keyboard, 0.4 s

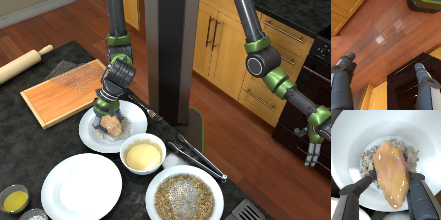R -190 869 692, 1 100 0, 83 0 56, 19, tips 0 -25 146, 12 13 146, -12 9 146. L 590 1033 715, 0 100 0, 7 0 100, 126, tips 0 75 145, 12 -74 147, -12 -74 147. Camera 1809, 1 75 67, 100 -1 0

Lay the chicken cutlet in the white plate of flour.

R> d1 f1 w1 z77 thumb 0 -37 0 index 0 48 1 middle 0 50 0
